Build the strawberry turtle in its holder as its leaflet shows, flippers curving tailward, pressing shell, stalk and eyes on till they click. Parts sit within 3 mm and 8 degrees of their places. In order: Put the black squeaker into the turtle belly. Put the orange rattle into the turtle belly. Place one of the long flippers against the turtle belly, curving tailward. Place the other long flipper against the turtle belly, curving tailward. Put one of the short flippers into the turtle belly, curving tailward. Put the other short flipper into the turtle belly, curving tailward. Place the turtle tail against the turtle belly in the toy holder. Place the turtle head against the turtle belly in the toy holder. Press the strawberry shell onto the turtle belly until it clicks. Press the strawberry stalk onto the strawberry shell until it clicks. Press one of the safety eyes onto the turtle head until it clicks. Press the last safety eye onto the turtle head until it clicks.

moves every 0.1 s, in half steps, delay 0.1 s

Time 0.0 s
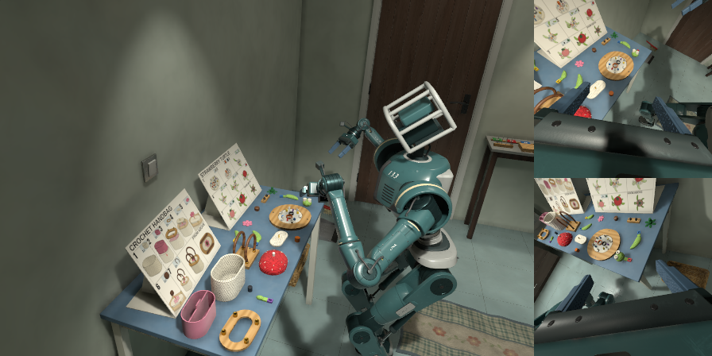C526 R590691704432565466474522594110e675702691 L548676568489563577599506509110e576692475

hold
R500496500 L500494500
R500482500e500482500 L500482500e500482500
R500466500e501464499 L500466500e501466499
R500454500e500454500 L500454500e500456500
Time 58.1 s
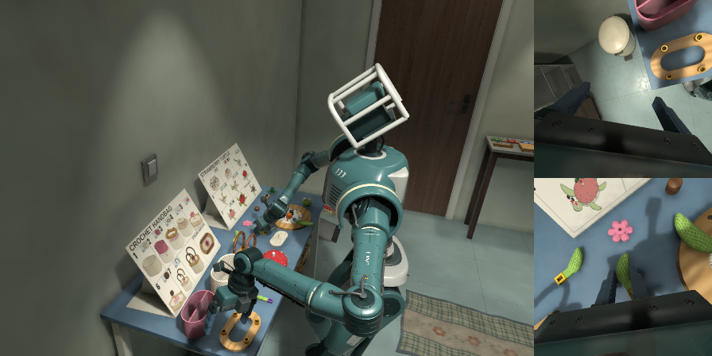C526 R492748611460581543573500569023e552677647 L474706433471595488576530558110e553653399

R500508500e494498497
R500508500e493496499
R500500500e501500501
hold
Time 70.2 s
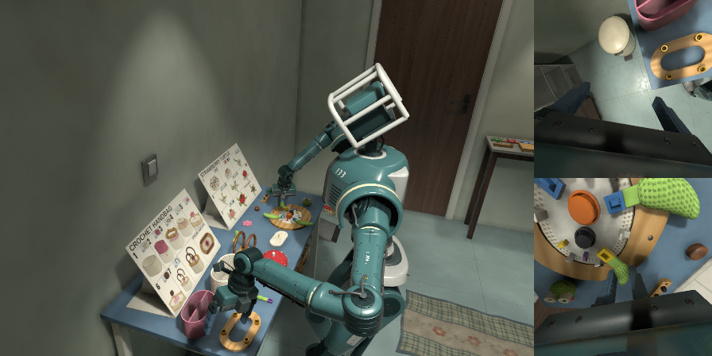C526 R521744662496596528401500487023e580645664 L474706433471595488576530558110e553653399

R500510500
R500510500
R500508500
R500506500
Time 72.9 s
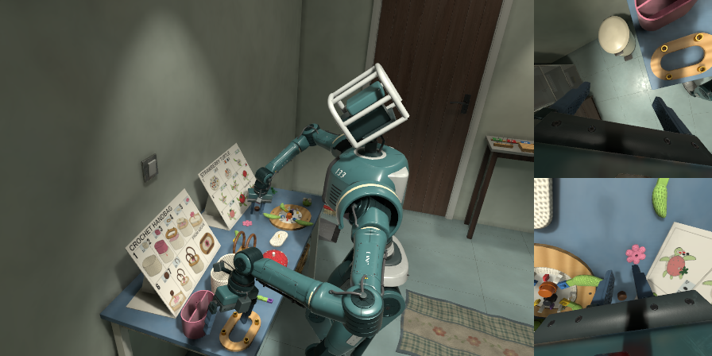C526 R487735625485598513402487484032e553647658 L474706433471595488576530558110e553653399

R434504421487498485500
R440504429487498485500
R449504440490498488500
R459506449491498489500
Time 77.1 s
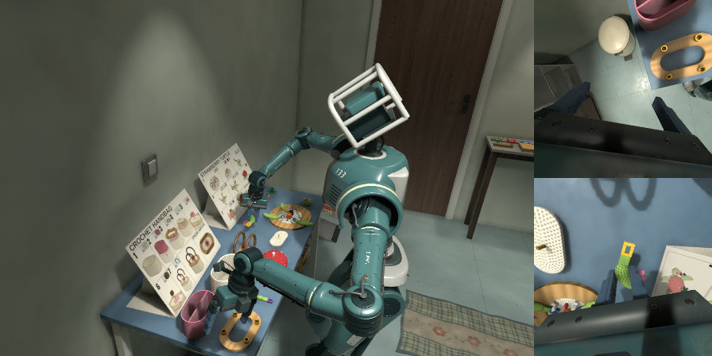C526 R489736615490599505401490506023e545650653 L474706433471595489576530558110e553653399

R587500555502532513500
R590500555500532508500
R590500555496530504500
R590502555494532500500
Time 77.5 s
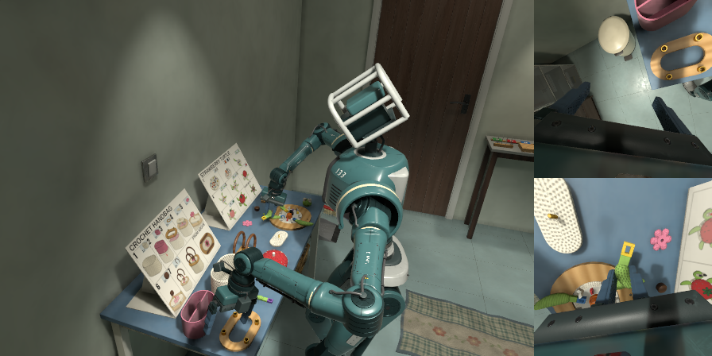C526 R508736627484598509406482529023e567647662 L474706433471595489576530558110e553653399

R593502555493532496500
R594502554491532492500
R593500552490532491500
R592500554490532488500e585476490
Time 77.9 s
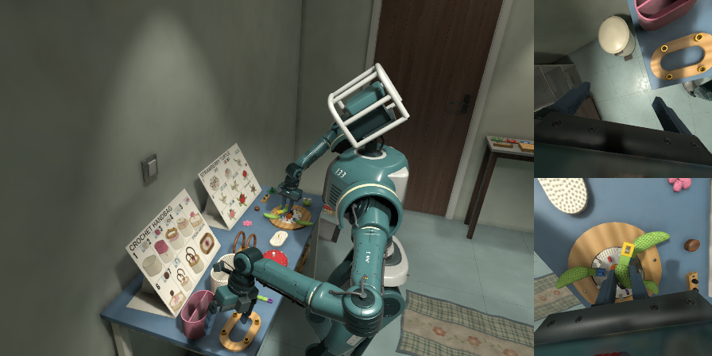C526 R528737639489599506415487552023e588642664 L474706433471595489576530558110e553653399

R586502551491530489500e576484488
R580506546492526490500
R563514535494520492500
R544524523497514492500
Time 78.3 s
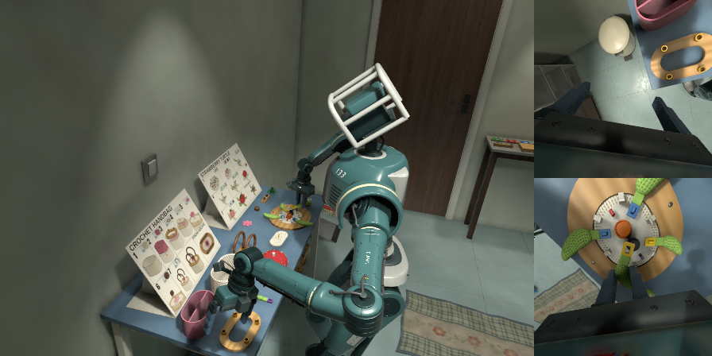C526 R543737648496600501426496567023e605638662 L474706433471595488576530558110e553653399

R525526514498508496500
R509524505
R503516503
hold
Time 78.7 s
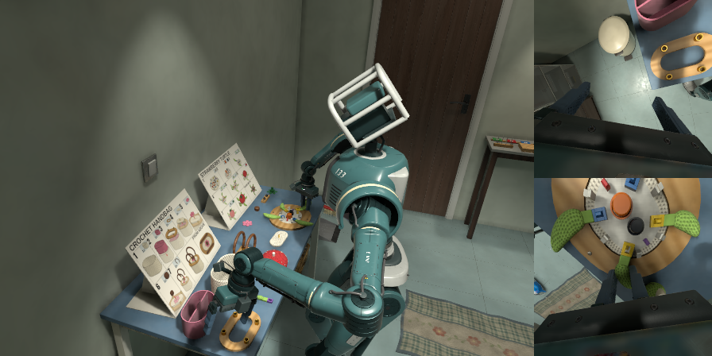C526 R550743651499600499431500572023e606637661 L474706433471595488576530558110e553653399

R500502500
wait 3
R499502499
R499506499
R500508500
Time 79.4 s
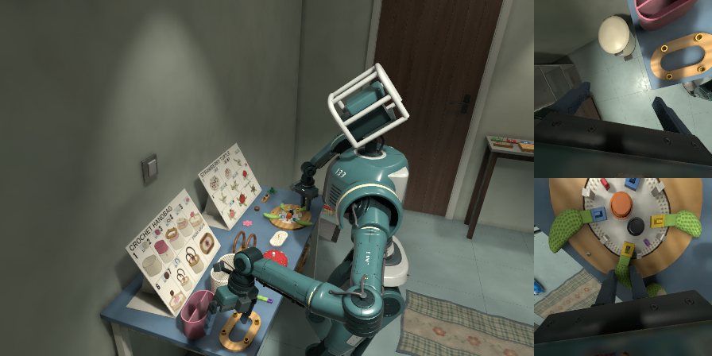C526 R549743651499600500431500572023e605637662 L474706433471595488576530558110e553653399

R500508500
R500508500
R500508500
R500510500
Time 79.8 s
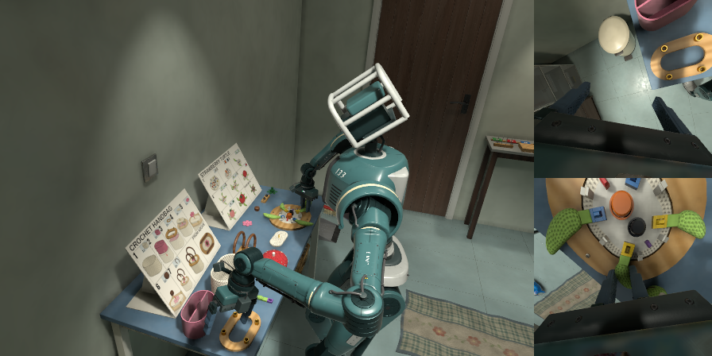C526 R549745651499600500431500572023e603638662 L474706433471595488576530558110e553653399

R499510501
R500508500
R500506500
R500504500
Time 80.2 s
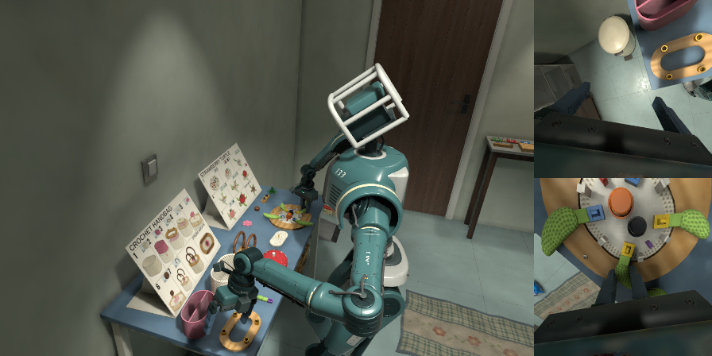C526 R549747651499600500431500572023e602638662 L474706433471595488576530558110e553653399

hold
hold
R500500500500498500510
R500500500500498500509
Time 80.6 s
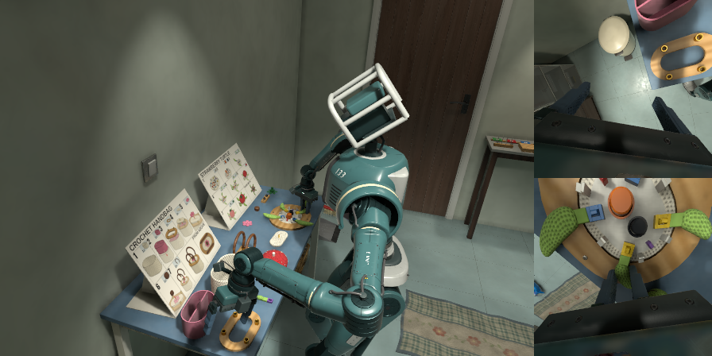C526 R549747651499600500431500572023e601638663 L474706433471595488576530558110e553653399

hold
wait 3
R500498500
R500486500
R499470499
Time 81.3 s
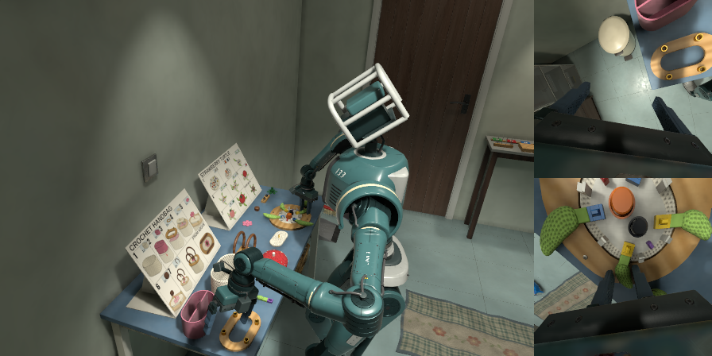C526 R549747651500600500430500572032e602638663 L474706433471595488576530558110e553653399

R494446492500498500500
R486432479500492500500e539490490
R468444455500480503500e514502497
R449466429499470507500
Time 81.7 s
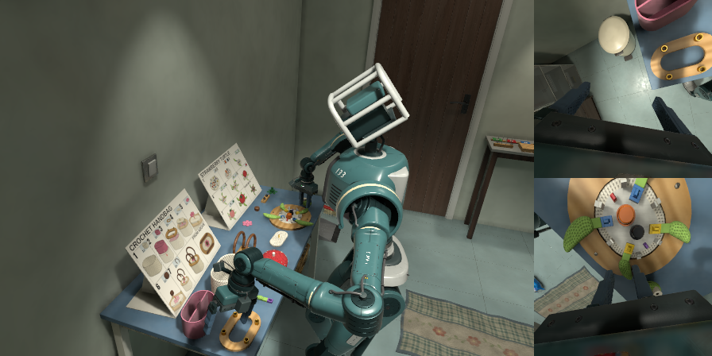C526 R547735648499600500427499569032e608636661 L474706433471595488576530558110e553653399

R439484415500464508500
R439494412500464508500
R439500412502464507500
R439502412502462507500
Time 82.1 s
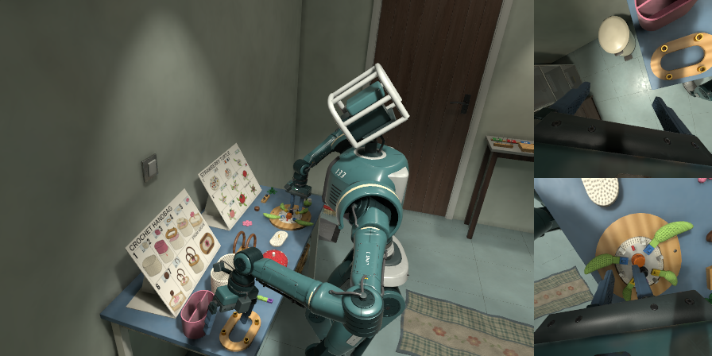C526 R535732630493600499412494548032e598639663 L474706433471595488576530558110e553653399

R439502412500462508500
R439500412502464510500
R441500411503464508500e393522489
R445500409503462508500
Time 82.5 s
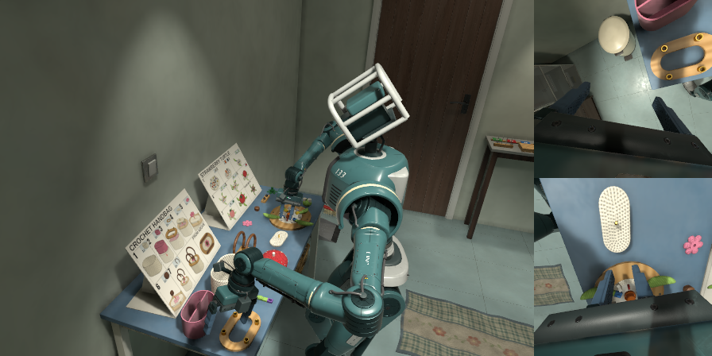C526 R522732611487599498403488521032e578645664 L474706433471595488576530558110e553653399

R450500406505464510500
R460500399505464510500
R470500394503464508500
R484500396505466507500
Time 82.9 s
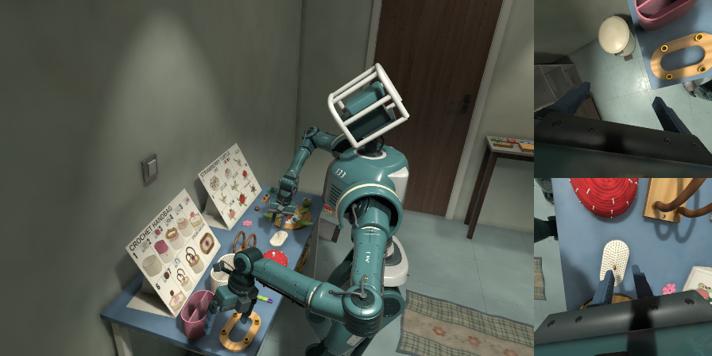C526 R513732591481598497402481493032e554651658 L474706433471595488576530558110e553653399

R522500420506474505500e434522456
R553498442504478501500e460516469
R540500439504474498500e451516458
R506502419505468494500
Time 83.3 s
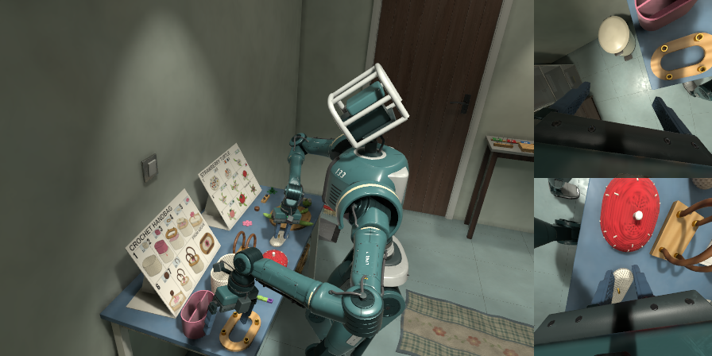C526 R518732575480598497406480474032e539656649 L474706433471595488576530558110e553653399

R482502407507464493500
R472500406507464493500
R469500409507464493500
R469500409507464493500
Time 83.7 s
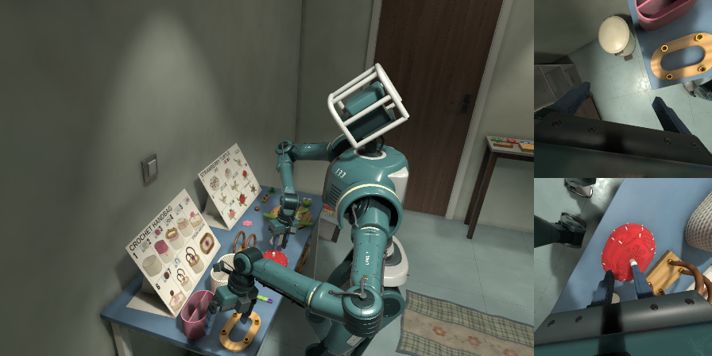C526 R514732555485599498415486449032e523659632 L474706433471595488576530558110e553653399

R469498407507462493500
R470500408504462493500
R467500408504462493500
R467500408504464493500
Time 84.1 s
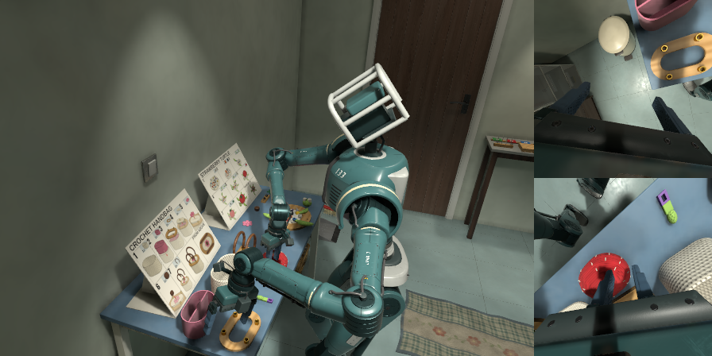C526 R508732535491600499432493427032e513659612 L474706433471595488576530558110e553653399

R467500408501464493500
R470500411501464493500
R472504418501466493500
R475508426501470496500
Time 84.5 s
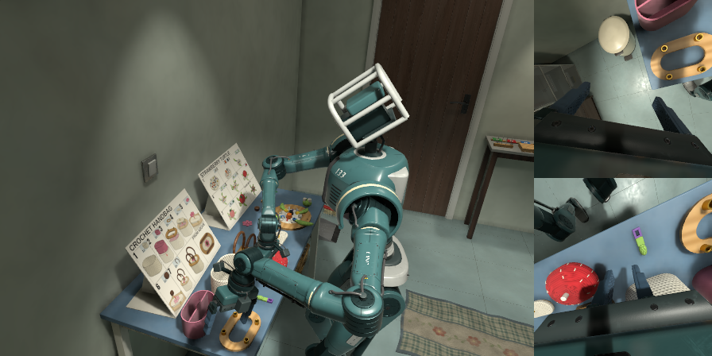C526 R502732518497600500451498413032e509659592 L474706433471595488576530558110e553653399

R482518446500478497500
R487526464500484497500
R492528485
R498524496
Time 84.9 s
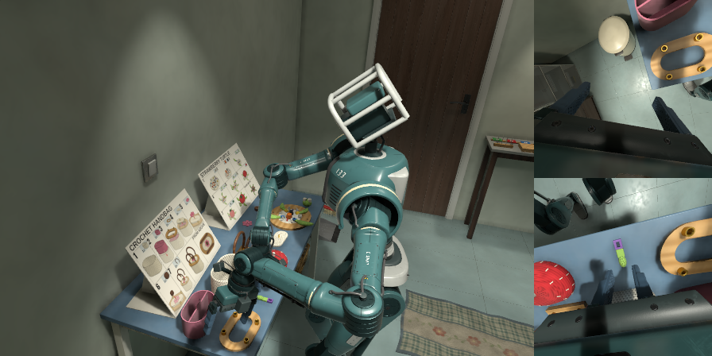C526 R498737505501600500468501405032e510661578 L474706433471595488576530558110e553653399

R500514500
hold
hold
hold
R501506501500500500506
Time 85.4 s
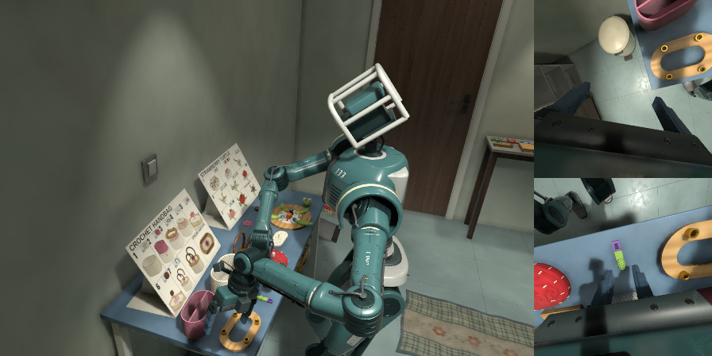C526 R498739505500600500468500405032e510663576 L474706433471595488576530558110e553653399

R504514501
R507528501500498500500
R507536501
R506536503
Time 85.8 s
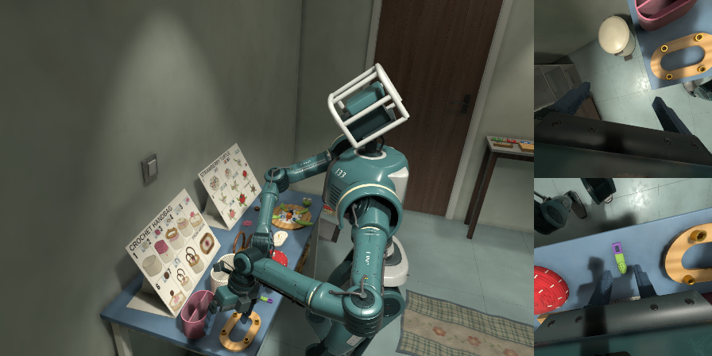C526 R499743505500600500469500405038e511665576 L474706433471595488576530558110e553653399

R501530501
R500522500
R500514500
hold
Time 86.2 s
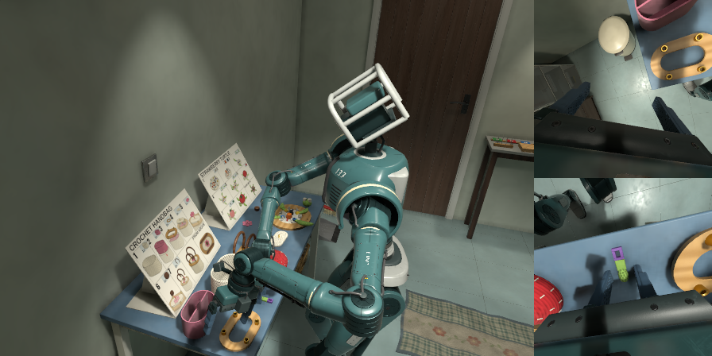C526 R499749505500600500469500405038e512668575 L474706433471595488576530558110e553653399

hold
R500500500
hold
R500500500500500500462
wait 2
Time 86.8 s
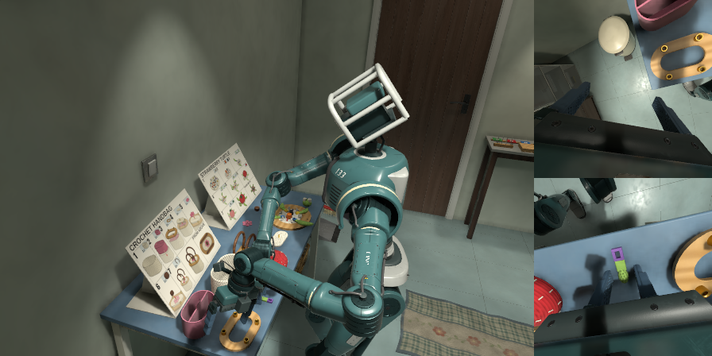C526 R499750505500600500469500405036e513668575 L474706433471595488576530558110e553653399

hold
hold
hold
hold
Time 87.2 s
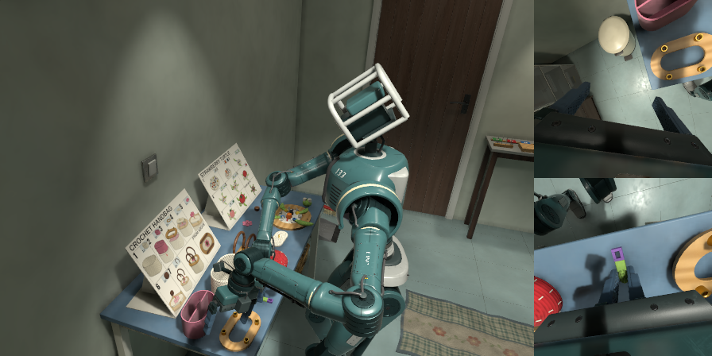C526 R499750505500600500469500405016e513668575 L474706433471595488576530558110e553653399

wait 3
R500498500
R500486500
R500468500
R500444500
R500426506499502501500
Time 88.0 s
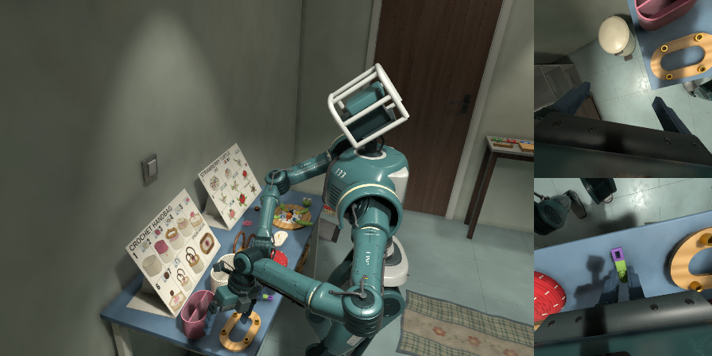C526 R499745505500600500469500405016e512667576 L474706433471595488576530558110e553653399

R506422532500510503500
R514432562499518504500
R520456585499524507500
R524480601499530507500
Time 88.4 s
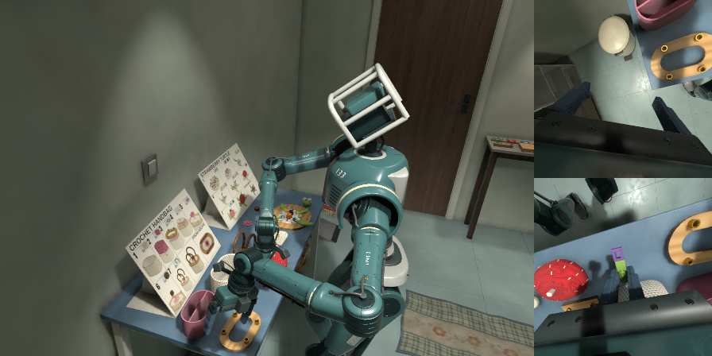C526 R501730514497600499461498408016e508658586 L474706433471595489576530558110e553653399

R525496606499532507500
R525500606499530507500
R523502608499530507500
R523502605496532507500
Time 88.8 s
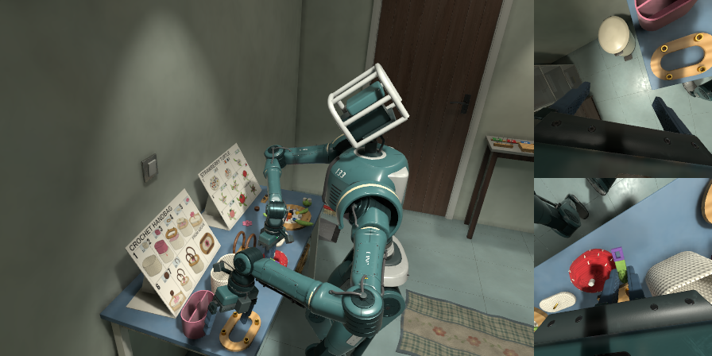C526 R506728537490600499441494419016e510655608 L474706433471595489576530558110e553653399

R525502606496532507500
R525500606496530507500
R523500608496530507500
R523502608495532509500
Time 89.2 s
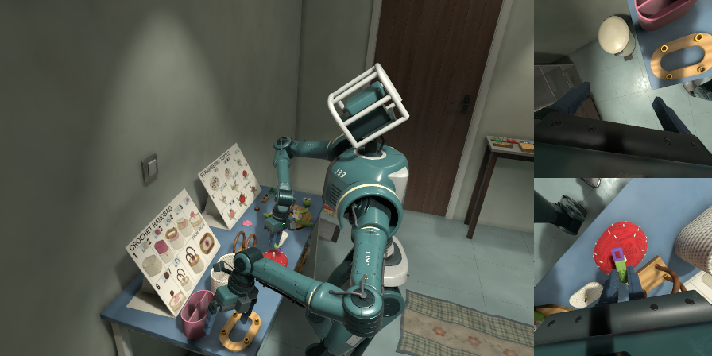C526 R511728560484599498425487435016e521653631 L474706433471595489576530558110e553653399

R515502608495532509500
R503500606496530507500
R480500590496524504500
R467500575496520499500e556476537
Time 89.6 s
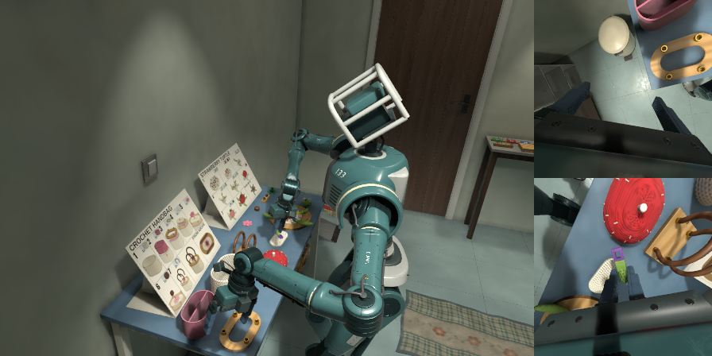C526 R513728582478598499413480455016e541651651 L474706433471595489576530558110e553653399

R483500582497522494500e561472537
R513500596497526492500
R533500606495528493500
R540500604495528493500
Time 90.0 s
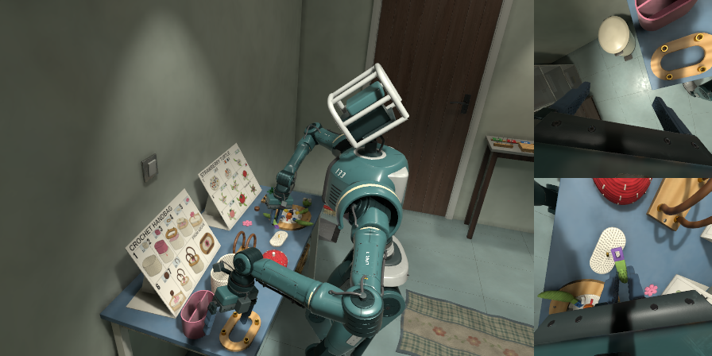C526 R511728601482598499406483471016e557646659 L474706433471595489576530558110e553653399

R544502603495530490500
R544500600497530489500
R543500601498530490500
R544502603500530492500
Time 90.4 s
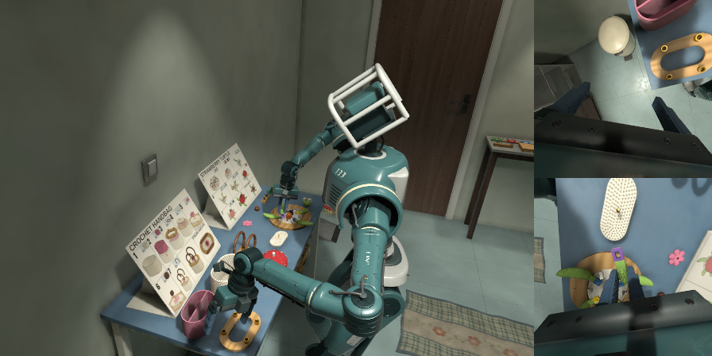C526 R520728623488599499401488493016e580643664 L474706433471595489576530558110e553653399

R544502603500530492500
R544500603498530490500
R543504601498530490500e555494490
R543510599500530492500e542498492
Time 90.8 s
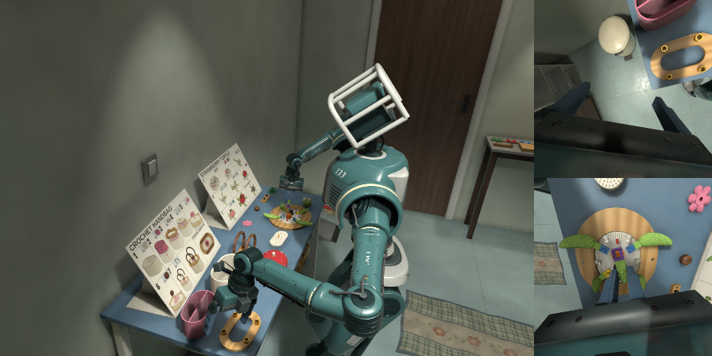C526 R528729642494600499401494513016e596640664 L474706433471595489576530558110e553653399

R536524585501526493500e521500498
R528538564501520496500e499500501
R516550536501510496500e482502502
R505550513
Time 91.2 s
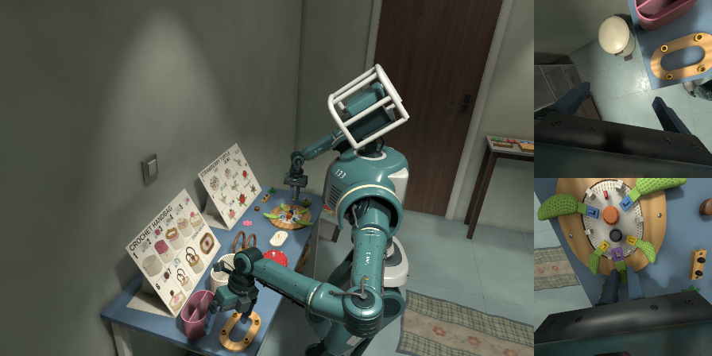C526 R537735661499600499405499533016e602640663 L474706433471595488576530558110e553653399

R500540500
R500526500
hold
R500502500
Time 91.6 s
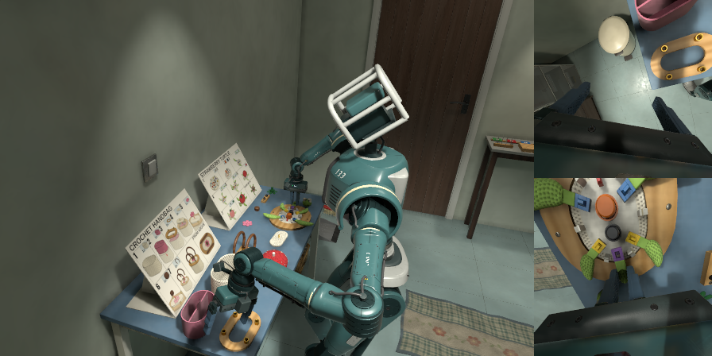C526 R537743662500600500405500532016e597641664 L474706433471595488576530558110e553653399

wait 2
R501502499500502500500
R501506499
R501508499500502500500
R501508499
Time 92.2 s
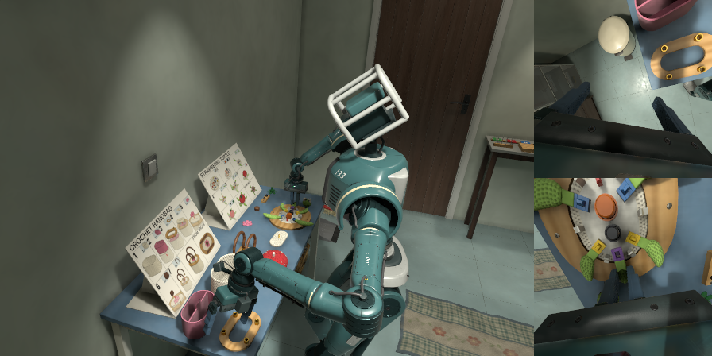C526 R537743662500600500406500533016e596641664 L474706433471595488576530558110e553653399

R501508499
R500508500
R500508500
R500510500
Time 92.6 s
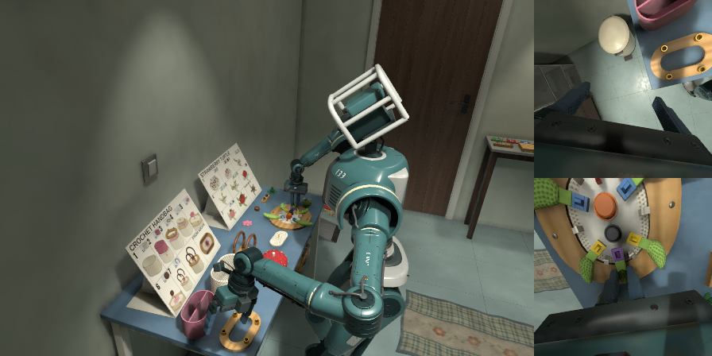C526 R537745661500600500406500534016e595641664 L474706433471595489576530558110e553653399

R500510500
R499508499
R499506499
R500504500
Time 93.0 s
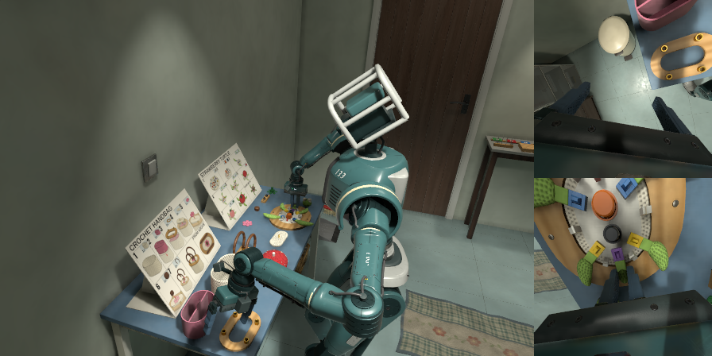C526 R537747661500600500406500534016e594642664 L474706433471595488576530558110e553653399

R500502500
hold
hold
R500502500500500500510
hold
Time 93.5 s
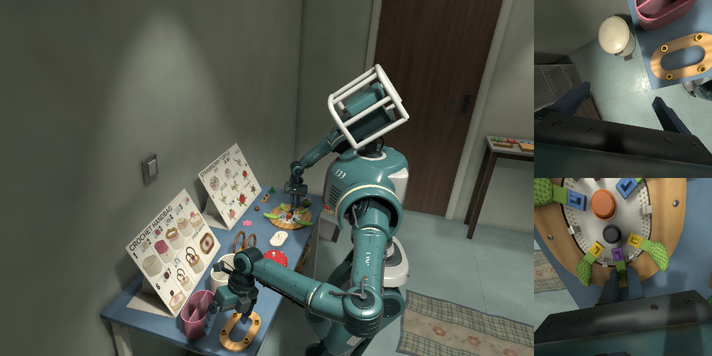C526 R537747661500600500406500534016e594642664 L474706433471595488576530558110e553653399

hold
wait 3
R500492500
R500478500
R500460500500504500500
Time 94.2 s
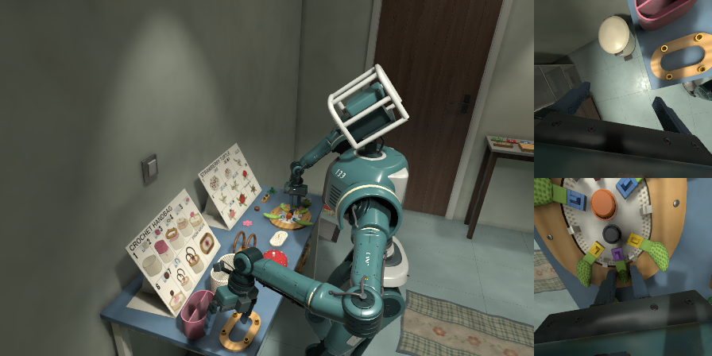C526 R537747661500600500406500534026e594642664 L474706433471595488576530558110e553653399

R501444501500510500500
R503446503501520501500
R507464504504530501500e532500491 Le499500501
R509484505504536501500
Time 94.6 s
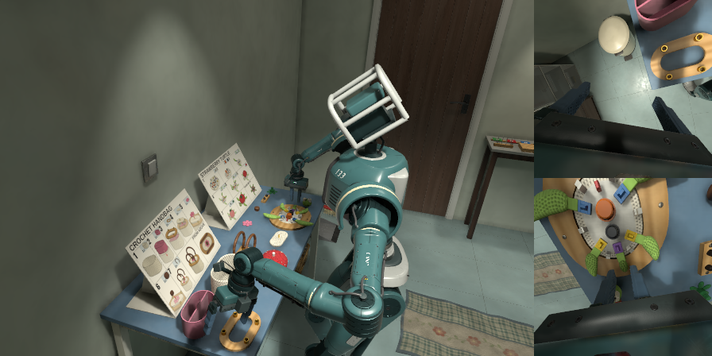C526 R537737662499600500409499541026e601640663 L474706433471595488576530558110e553653399

R507494507504538501500
R507498507504536501500
R509498505503536503500
R509498505503538503500
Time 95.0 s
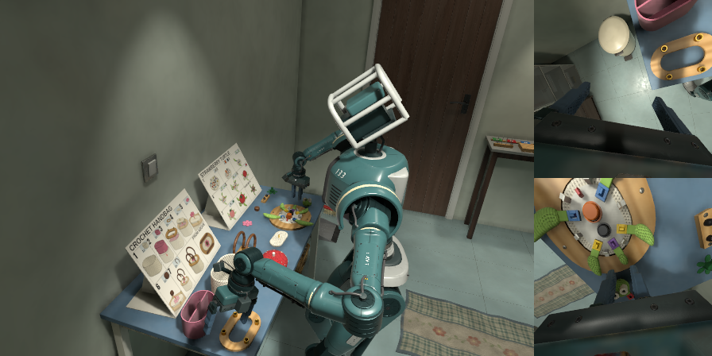C526 R539734663499600504423497564026e604640662 L474706433471595488576530558110e553653399

R509498505504538504500
R507498507504536504500
R507498507504536504500
R509498505503538503500e513504498
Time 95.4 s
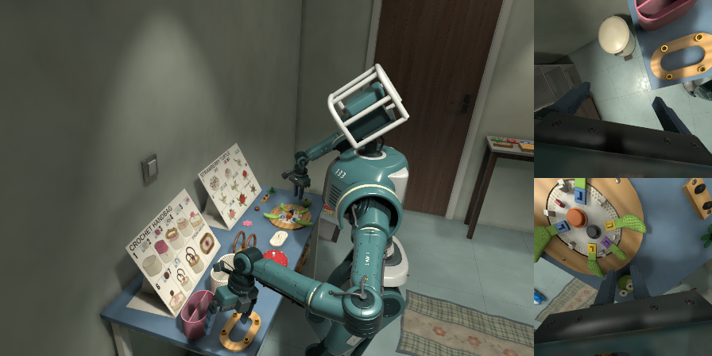C526 R541734664498600507444493582026e607639661 L474706433471595488576530558110e553653399

R509498505503536503500e513504498
R507498507504536504500e511502497
R507498507503536506500e511500497
R509498505503538506500e511500497
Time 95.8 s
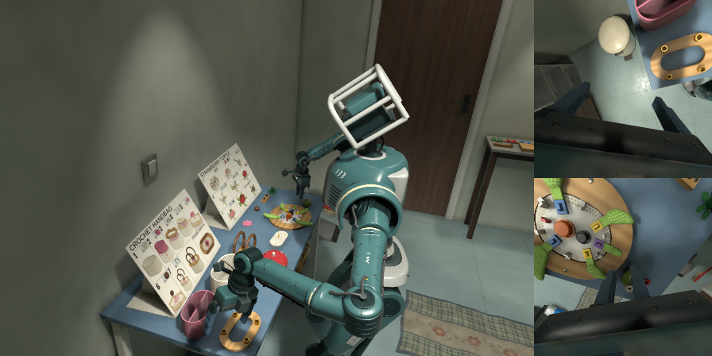C526 R543733666498599510469490594026e609640660 L474706433471595488576530558110e553653399

R509496505503538506500e511500497
R510498507503536506500e511500497
R510498507503536506500e511502497
R509498505505536507500e511502497
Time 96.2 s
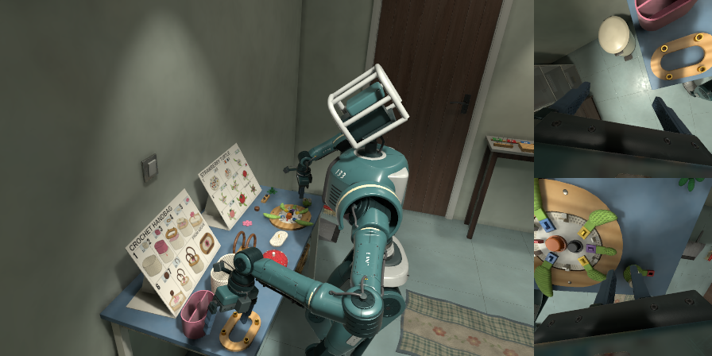C526 R545733667497599513497487599026e611640660 L474706433471595488576530558110e553653399

R507498507505536507500e511502497
R507498507505536507500e511502497
R509498505503536506500e513504495 Le499502501
R509496505502536507500
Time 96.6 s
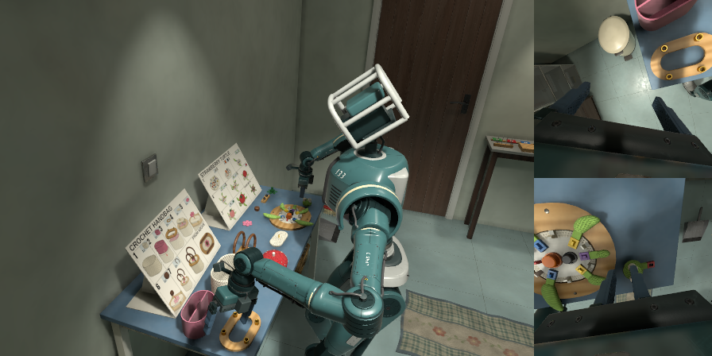C526 R546732668497598517524484596026e614640659 L474706433471595489576530558110e553654399

R509498505503536508500
R509498505503538508500
R507498507503536508500
R507498507503536508500
